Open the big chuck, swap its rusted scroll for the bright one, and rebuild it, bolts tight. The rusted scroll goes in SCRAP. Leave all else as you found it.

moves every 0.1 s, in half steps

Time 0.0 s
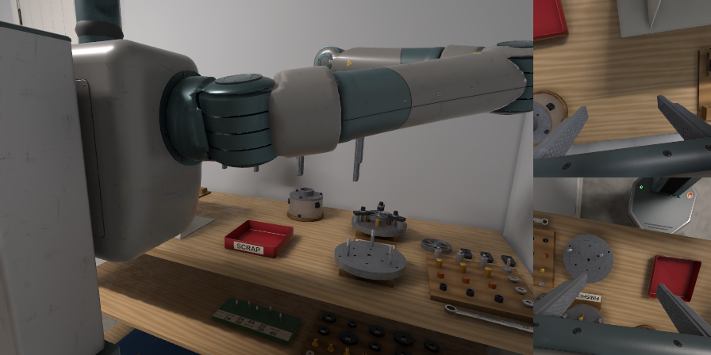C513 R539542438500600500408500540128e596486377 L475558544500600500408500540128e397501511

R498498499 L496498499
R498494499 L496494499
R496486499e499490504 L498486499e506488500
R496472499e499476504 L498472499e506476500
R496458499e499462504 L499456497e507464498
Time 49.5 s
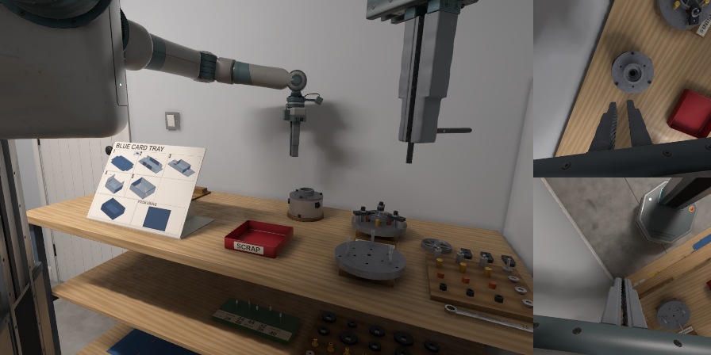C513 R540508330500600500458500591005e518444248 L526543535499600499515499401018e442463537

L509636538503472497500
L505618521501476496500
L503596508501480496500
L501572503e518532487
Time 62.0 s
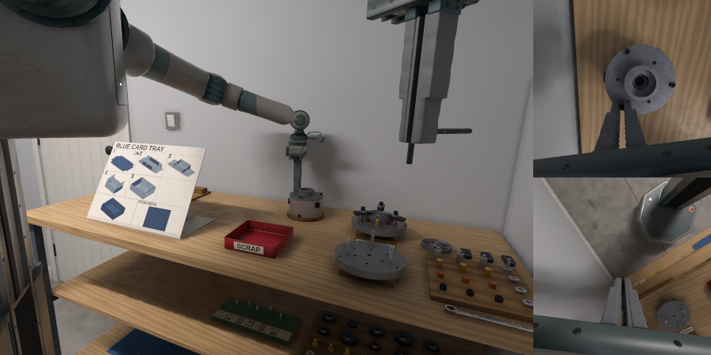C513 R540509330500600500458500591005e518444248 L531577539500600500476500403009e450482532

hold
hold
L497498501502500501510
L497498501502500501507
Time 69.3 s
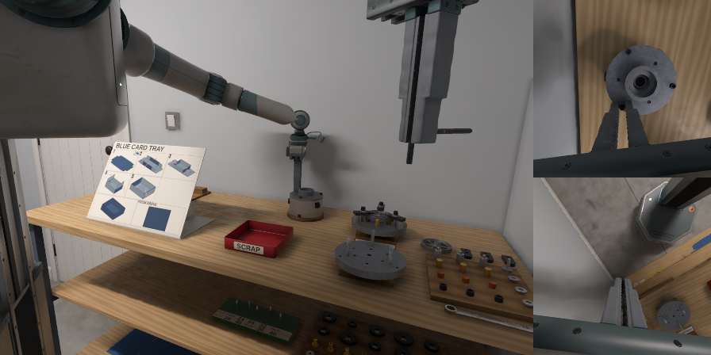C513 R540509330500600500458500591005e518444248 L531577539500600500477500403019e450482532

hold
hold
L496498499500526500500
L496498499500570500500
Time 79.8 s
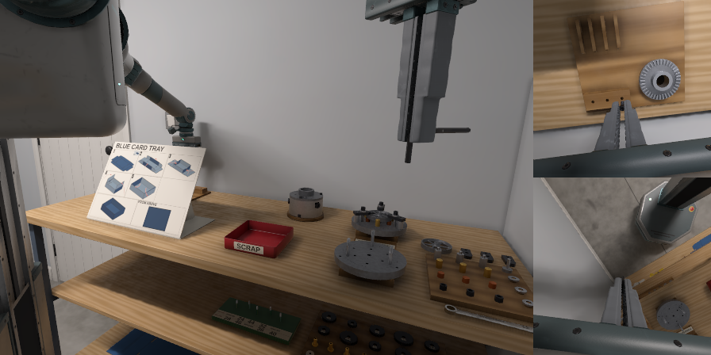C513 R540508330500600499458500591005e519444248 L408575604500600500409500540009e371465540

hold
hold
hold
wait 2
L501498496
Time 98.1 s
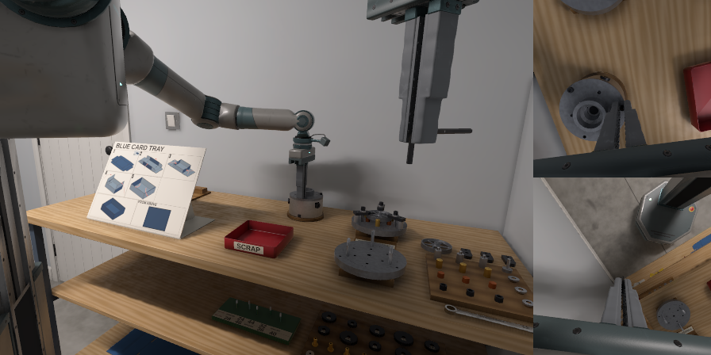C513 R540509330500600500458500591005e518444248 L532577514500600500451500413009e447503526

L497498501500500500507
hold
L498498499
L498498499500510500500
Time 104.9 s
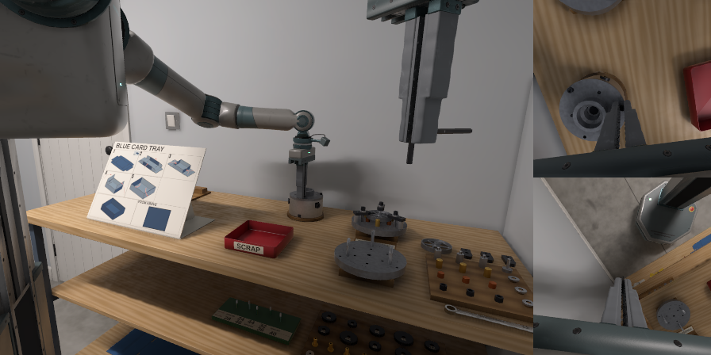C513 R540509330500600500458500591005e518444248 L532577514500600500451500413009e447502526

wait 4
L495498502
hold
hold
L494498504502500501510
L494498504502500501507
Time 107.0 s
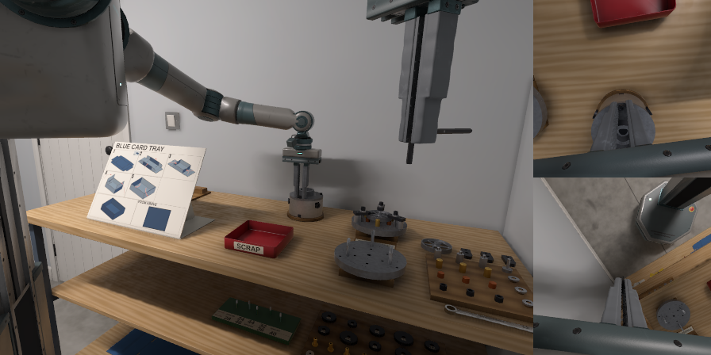C513 R540509330500600500458500591005e518444248 L532577515500600500413500549016e448496528

L498498499500644500500
L498498499500644500500e510482502
L498498499500644500500
L497496501500646500500
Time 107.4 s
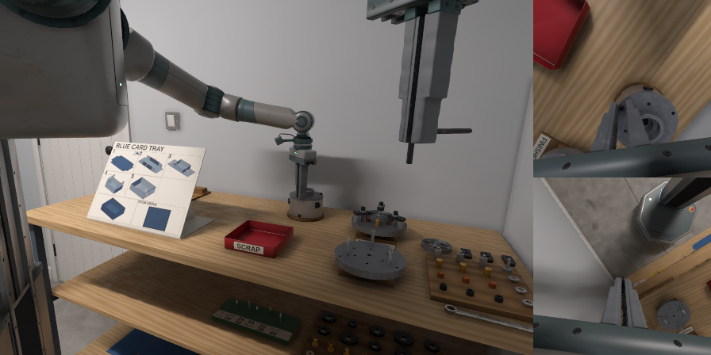C513 R540509330500600500458500591005e518444248 L532577515500600500479500598016e449493529

L497498501500646500500
L497498501500646500500
L498498499500644500500e508484501
L498498499500644500500
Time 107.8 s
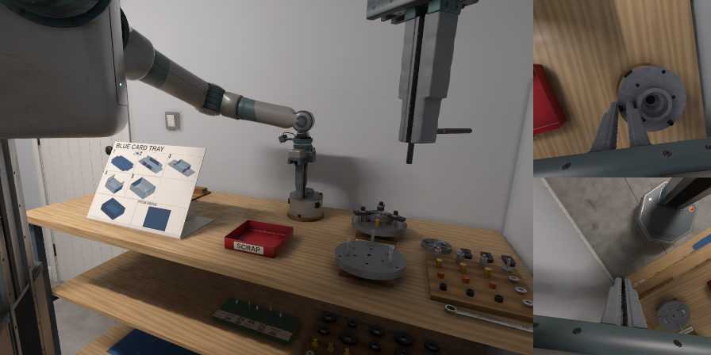C513 R540509330500600500458500591005e518444248 L532577515500600500560500580016e449491529

L498498499500644500500
L498498499500646500500
L496498499500646500500e509488499
L496498500500646500500
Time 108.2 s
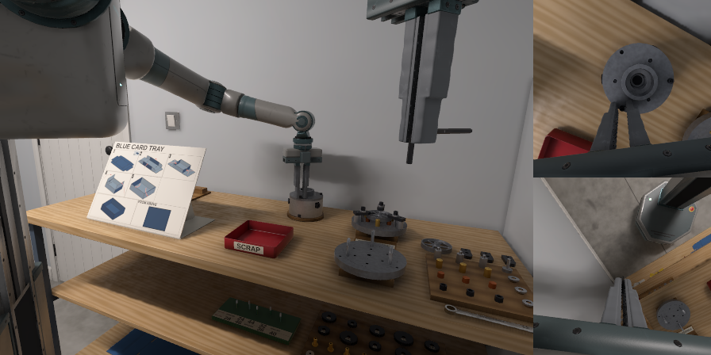C513 R540509330500600500458500591005e518444248 L532577515500600500600500507016e450489530

L497498501498644499500
L497498501498644499500
L498498499498644499500e509488499
L498498499501646498500
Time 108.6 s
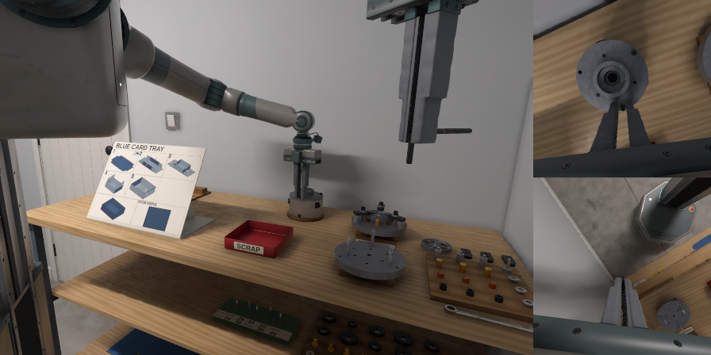C513 R540509330500600500458500591005e518444248 L532577515500600500571500430016e451487530

L498498499501646498500
L498498499501634498500
L498498499500592500500
L498498499500548500484
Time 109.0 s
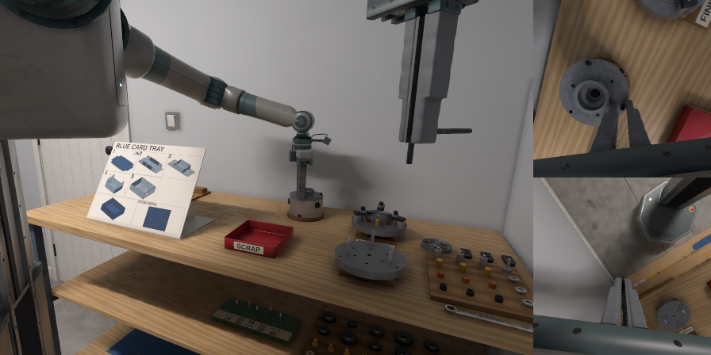C513 R540509330500600500458500591005e518444248 L532577515500600500502500400015e451486530

hold
hold
hold
L497498501500488500500
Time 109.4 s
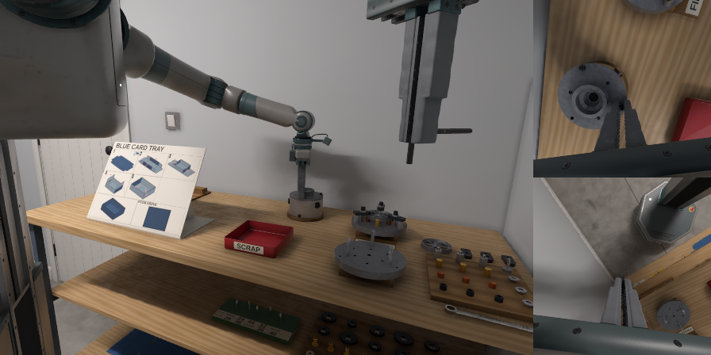C513 R540509330500600500458500591005e518444248 L532577515500600500495500400009e451486530

L497498501500448500500e503500497
L497498501500402500500
L497498501500370500500
L497498501500358500500
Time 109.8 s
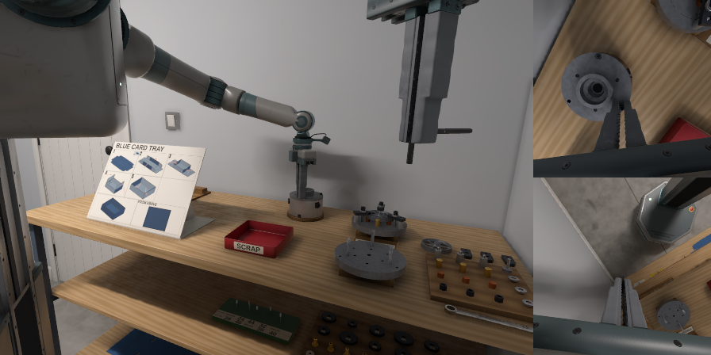C513 R540509330500600500458500591005e518444248 L532577514500600500539500408009e451486530

L497498501500356500500e499508497
L497498503500356500500
L497498503500356500500
L497498503500354500500
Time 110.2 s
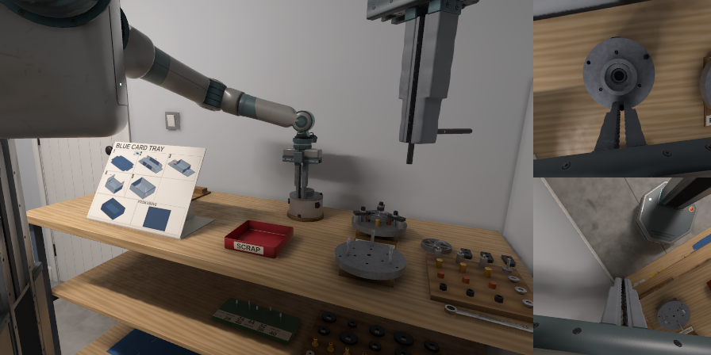C513 R540509330500600500458500591005e518444248 L532577514500600500595500468009e450488530

L497498503500354500500e506508496
L497498503500354500500
L497498503500356500500
L497498503499356502500
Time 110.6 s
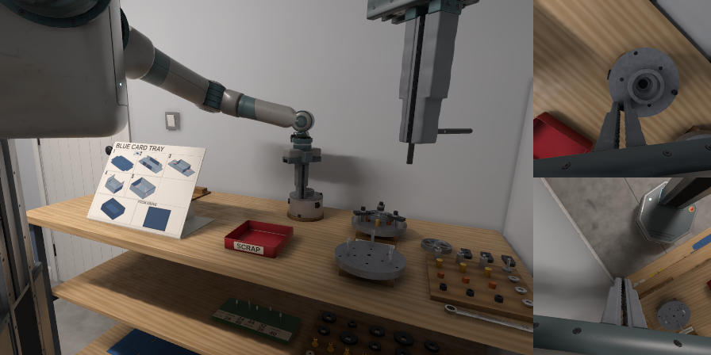C513 R540509330500600500458500591005e518444248 L532577514501600500586500550009e450489530

L497498503499356502500
L497498503499354502500
L497498503502354501500e505512493
L497498503502354501500
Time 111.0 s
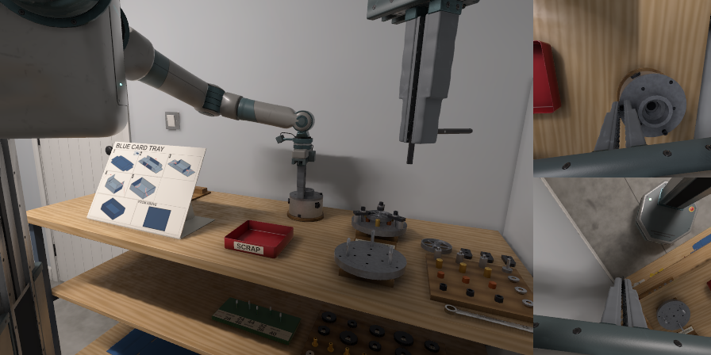C513 R540509330500600500458500591005e518444248 L532577514500600500519500598009e449492529

L497498503502356501500
L497498503500356500500
L497498503500354500500e502514494
L495498502500354500500
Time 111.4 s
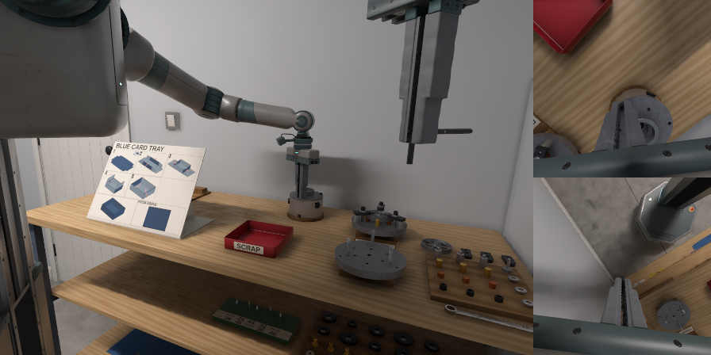C513 R540509330500600500458500591005e518444248 L532577514500600500439500579009e448495528

L495498502500354500500
L497498503500356500500
L497498503500356500500e504518491
L497498503500356500500
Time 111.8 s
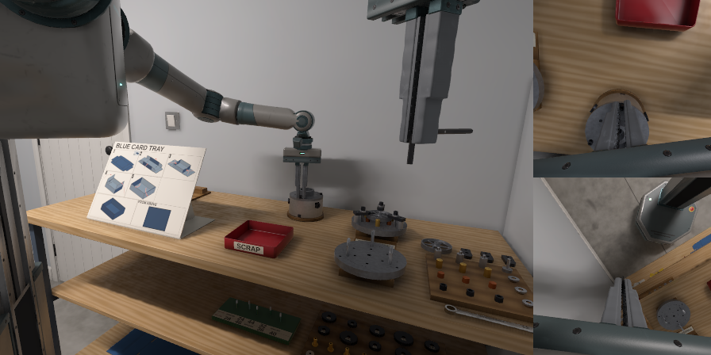C513 R540509330500600500458500591005e518444248 L532577515500600500400500506009e448498528

L497498501500354500500
L497500501500354500500e504518491
L497500501500358500500
L497496501500394500500
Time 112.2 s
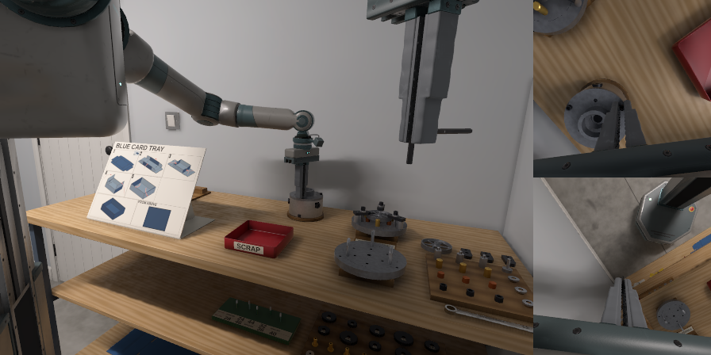C513 R540509330500600500458500591005e518444248 L532577515500600500430500429009e447501527

L497494501500440500500
L497492501
hold
hold
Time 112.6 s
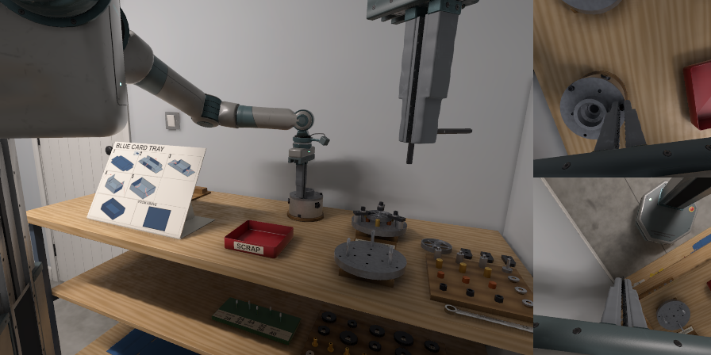C513 R540509330500600500458500591005e518444248 L532576515500600500451500413009e447502526

hold
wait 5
L498492499
L498484499
L498476499
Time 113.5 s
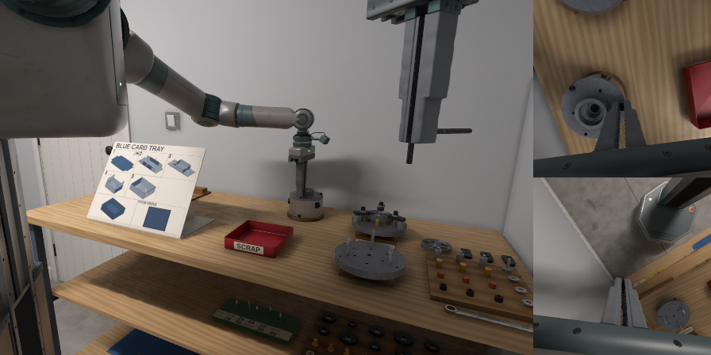C513 R540509330500600500458500591005e518444248 L532575515500600500451500413009e447501526

L498470499
L498468499
L496466500
L486462508500506500500
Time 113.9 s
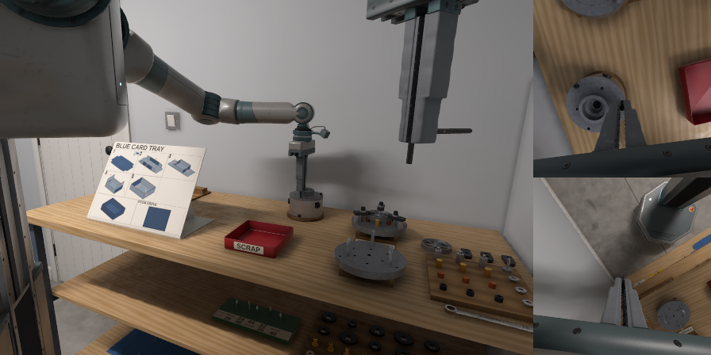C513 R540509330500600500458500591005e518444248 L532570515500600500451500413009e447499527

L471458519500514500500
L445458539500524500500
L415464560499530502500
L391476578500538500500e400462549
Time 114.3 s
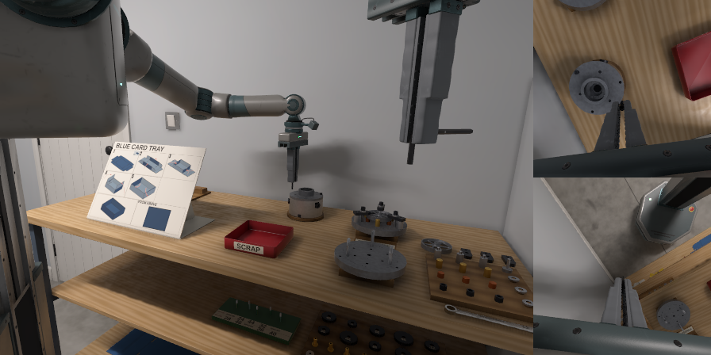C513 R540509330500600500458500591005e518444248 L522563522500600500439500421009e439495532

L375484591500544500500
L369494598500546500500
L366498599499548502500
L367502597499548502500
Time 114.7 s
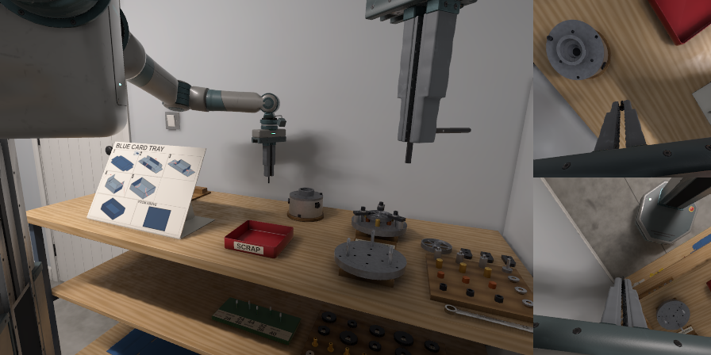C513 R540508330500600500458500591005e518444248 L501562538500600500420500440009e418488540

L367504597499548502500
L367506597500548500500
L367508597500548500500
L365510596500548500500
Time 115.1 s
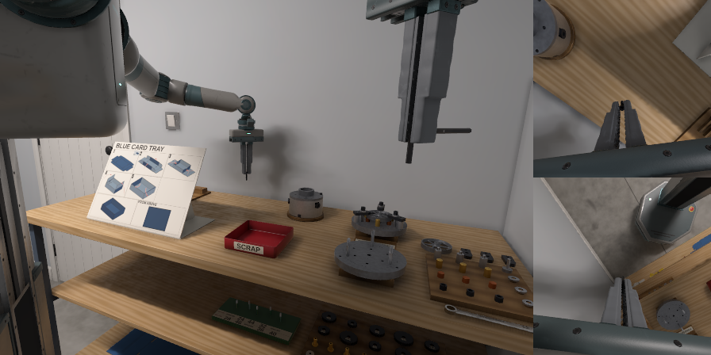C513 R540508330500600500458500591005e518444248 L478564555500600500406500465009e397481543

L367512597500548500500
L367514597502548501500
L367514597502548501500
L367516597502548501500
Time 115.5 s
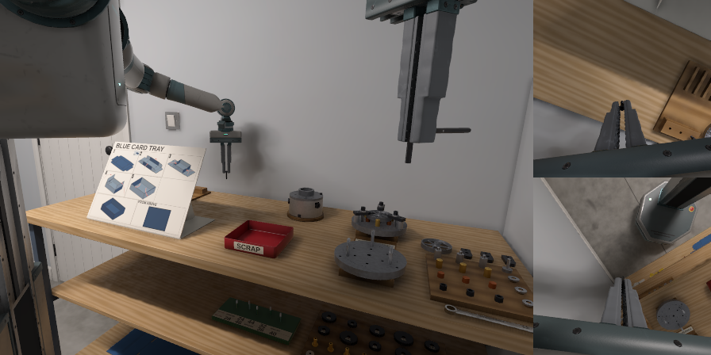C513 R540508330500600500458500591005e518444248 L456567572500600500400500493009e382473542

L367516597500548500500
L367518597500548500500
L369520596502548501500
L376522590502546501500
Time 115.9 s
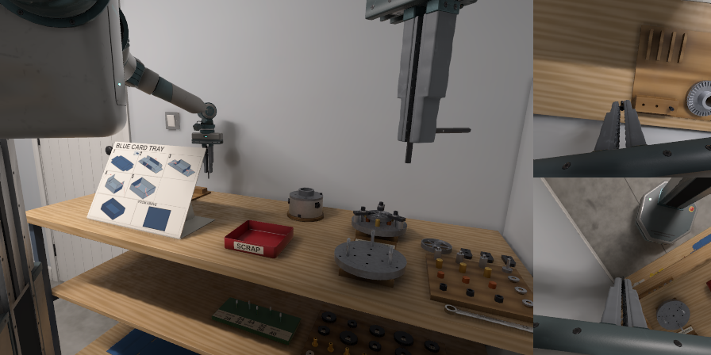C513 R540508330500600500458500591005e518444248 L433570589500600499402500520009e374467541

L388524581502542501500
L409524566502536501500
L429524550502528501500
L457516529502518501500
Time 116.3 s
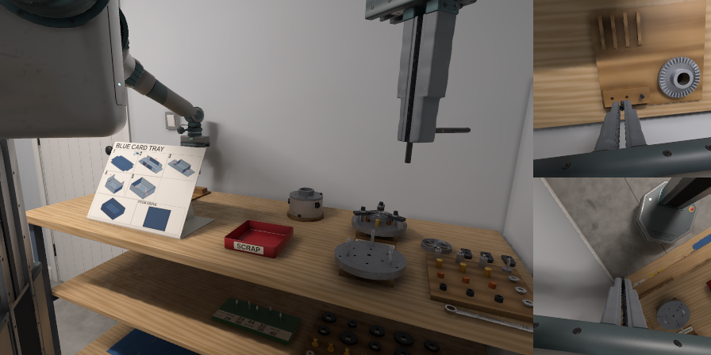C513 R540508330500600499458500591005e518444248 L418575600500600500408500540009e373467540

hold
hold
L499498497
hold
hold
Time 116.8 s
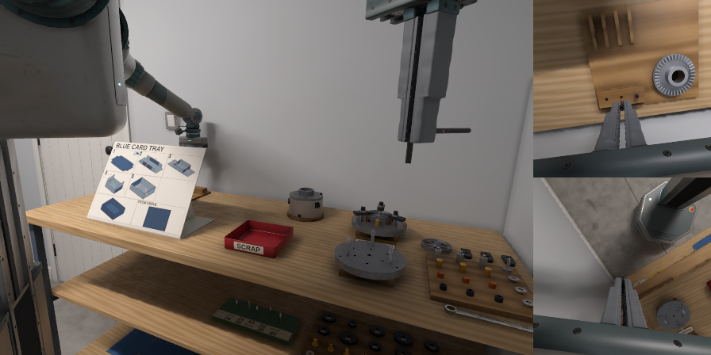C513 R540508330500600499458500591005e519444248 L417576601500600500409500542009e373467540

L500516496
L500534496
L500538496
L499528497
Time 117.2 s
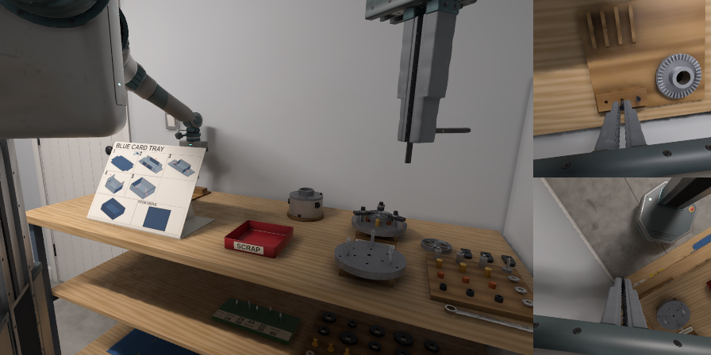C513 R540508330500600499458500591005e519444248 L417581601500600500409500542009e374470541

L499520497
L499520497
L499524497
L499528497
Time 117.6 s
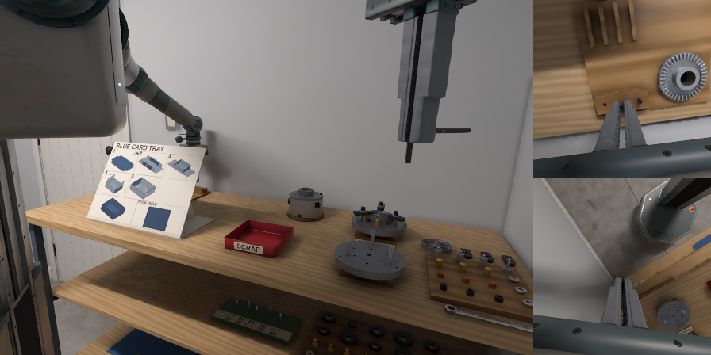C513 R540508330500600499458500591005e519444248 L417585601500600500409500542009e376473541

L499526497
L499520497
L498510499
hold
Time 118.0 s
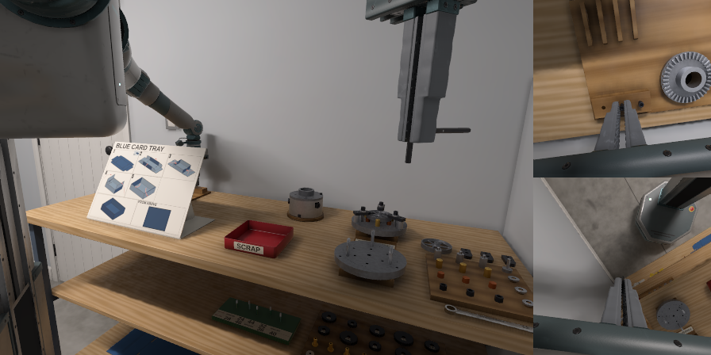C513 R540508330500600499458500591005e519444248 L417589601500600500409500542009e377475541

hold
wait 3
L500496496
hold
L500496496
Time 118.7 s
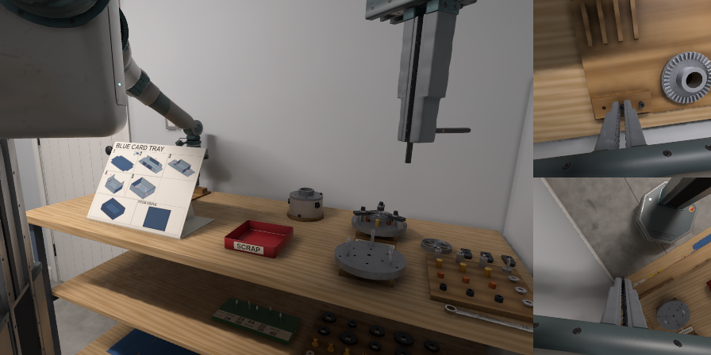C513 R540508330500600499458500591005e519444248 L417589601500600500409500542009e377475541

hold
hold
L499496497500500500511
hold
hold
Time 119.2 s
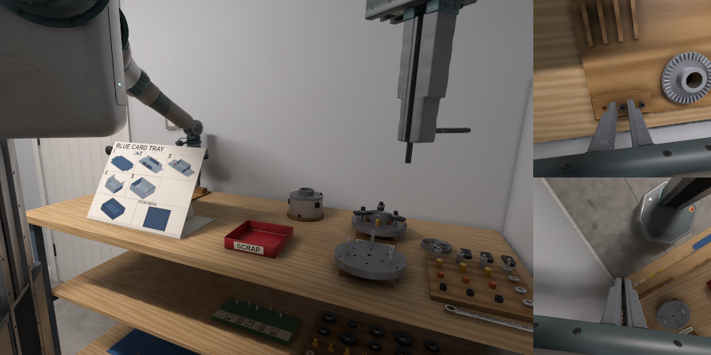C513 R540508330500600499458500591005e519444248 L417589600500600500409500542020e377475541

hold
L499490497
L499474497
L504454495500510500500
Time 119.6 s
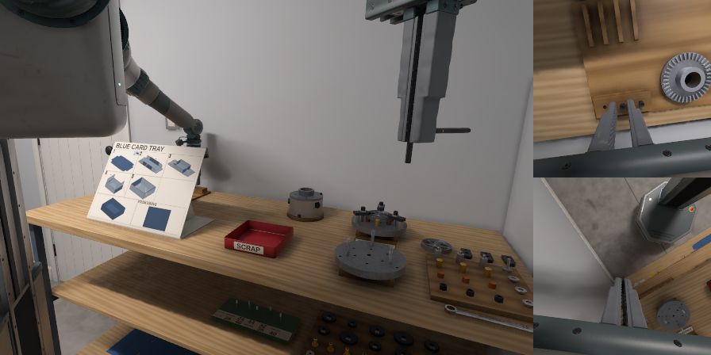C513 R540508330500600499458500591005e519444248 L417587600500600500409500542020e377474541

L511438489500528500500
L530426471500552500500
L558420449500576500500
L585422428500594500500
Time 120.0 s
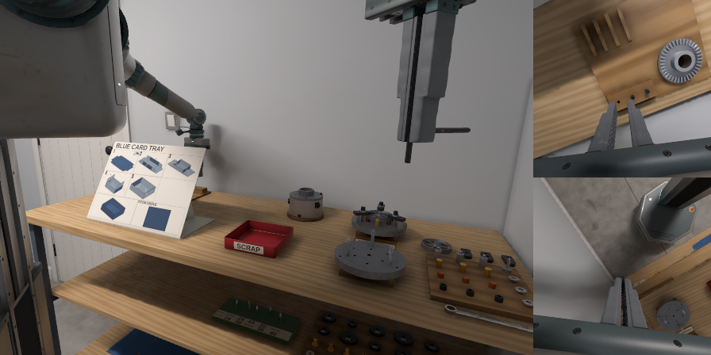C513 R540508330500600499458501591005e519444248 L422577597500600500422500563020e373467540

L606432414500606500500
L620444409500610500500
L627454407498612499500
L632462407498612499500e549530512
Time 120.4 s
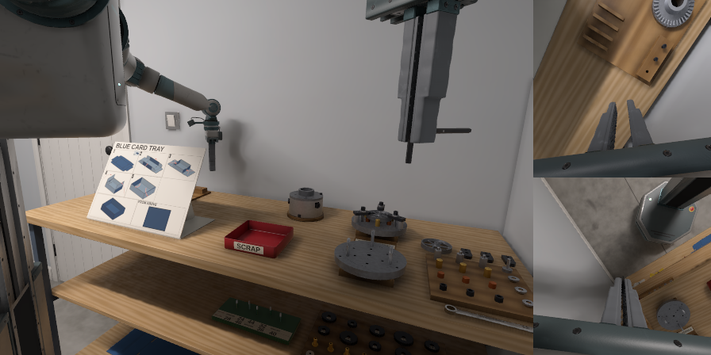C513 R540508330500600499458500591005e519444248 L441566582500600501475499597020e374466541

L634470408498612499500
L637472411500612500500
L639476412500614500500
L640480414500612500500
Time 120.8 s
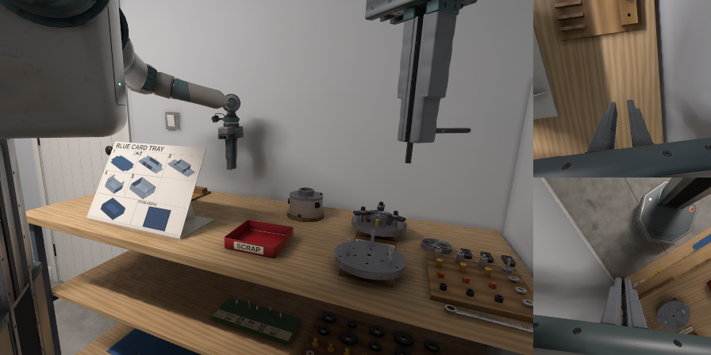C513 R540508330500600499458500591005e519444248 L467561566500600500548500588020e385473543

L641484417498612499500
L642486419498612499500
L643490422500612500500
L644492425501612498500
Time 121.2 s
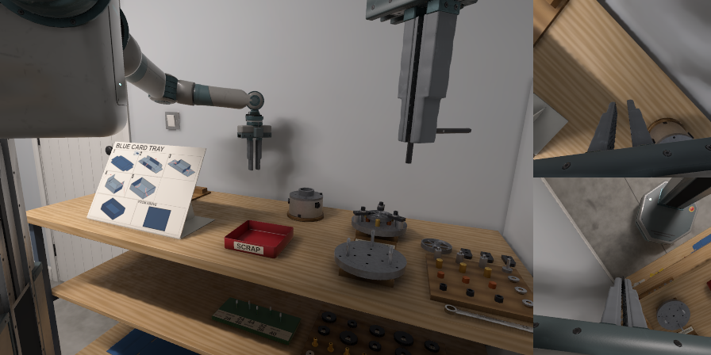C513 R540508330500600499458500591005e518444248 L492560552499600500592501540020e405482543

L646494425501612498500e643528480
L647496430501612498500
L648498432501612498500
L649502435501612498500
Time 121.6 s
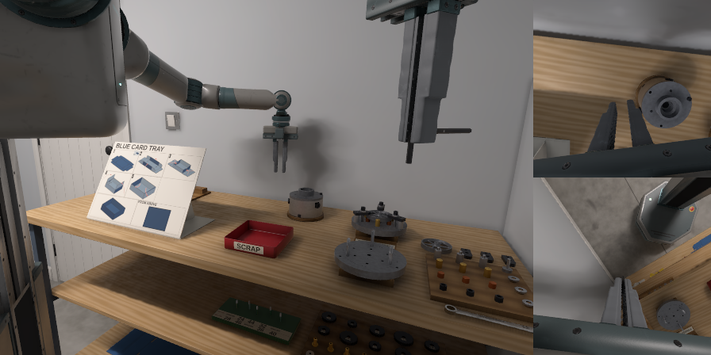C513 R540508330500600499458500591005e518444248 L517559540500600500597500475020e429487538

L651506436501612498500
L647514441501608498500
L638520448501604498500
L616528459501592498500
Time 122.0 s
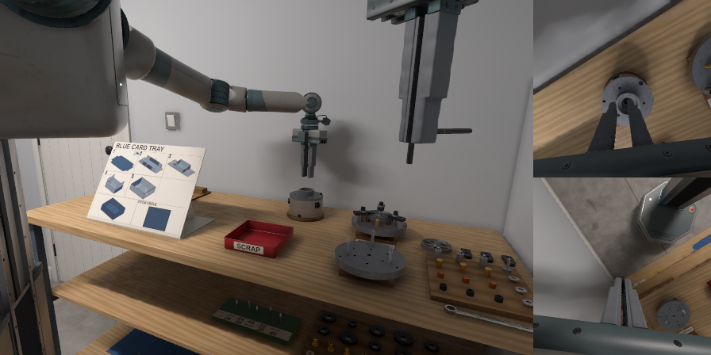C513 R540509330500600499458500591005e518444248 L542562531499600499563500423020e454489528

L589536470501576498500
L558542482501554498500
L529544492501532498500
L509536499
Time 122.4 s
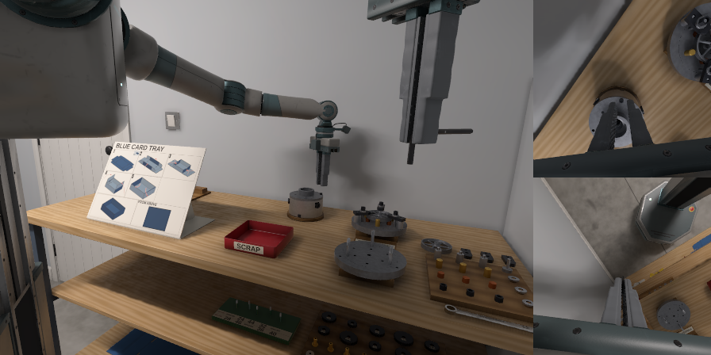C513 R540509330500600500458500591005e518444248 L553569527499600499537500407020e468490518

L499522502501506498500
hold
hold
hold
hold
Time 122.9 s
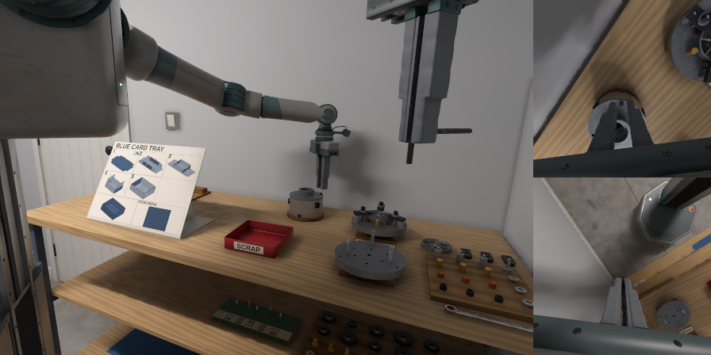C513 R540509330500600500458500591005e518444248 L553571527500600500535500406020e469492517

hold
L496498500
L493498502
hold
hold
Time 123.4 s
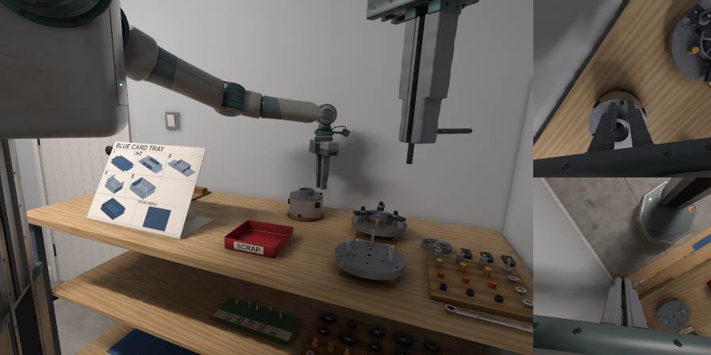C513 R540509330500600500458500591005e518444248 L552571528500600500535500406020e468492517

hold
hold
L497506501500506500500
L497514501500512500500
L497522501500512500500
